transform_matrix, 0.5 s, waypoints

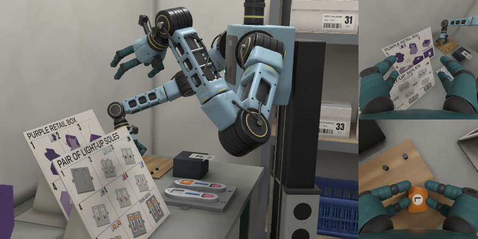R 419 -345 32, -31 40 -86, 79 61 0, 21, tips 18 -19 108, 19 18 108, -19 21 109, -19 -22 109. L 412 198 454, 44 -69 -57, -85 -53 0, 85, tips 19 51 131, 19 -51 131, -19 -51 131, -19 51 131. Base. Camera 383 1582 592, -7 -98 -19, -100 6 3
right matrix: -0.526 0.791 -0.313 0.419 0.681 0.612 0.403 -0.345 0.510 -0.001 -0.860 0.032; gripper: 0.021; thumb: 0.018 -0.019 0.108; index: 0.019 0.018 0.108; middle: -0.019 0.021 0.109; ring: -0.019 -0.022 0.109
left matrix: 0.306 -0.846 0.436 0.412 -0.485 -0.532 -0.694 0.198 0.820 0.001 -0.573 0.454; gripper: 0.085; thumb: 0.019 0.051 0.131; index: 0.019 -0.051 0.131; middle: -0.019 -0.051 0.131; ring: -0.019 0.051 0.131
base: 0.000 0.000 0.000

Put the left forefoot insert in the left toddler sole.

right matrix: -0.322 0.926 -0.196 0.380 0.796 0.377 0.474 -0.260 0.513 -0.004 -0.859 0.050; gripper: 0.014; thumb: 0.018 -0.017 0.107; index: 0.019 0.014 0.106; middle: -0.019 0.015 0.106; ring: -0.019 -0.015 0.106
left matrix: 0.305 -0.846 0.436 0.411 -0.485 -0.532 -0.694 0.198 0.819 0.000 -0.573 0.454; gripper: 0.086; middle: -0.019 -0.052 0.131
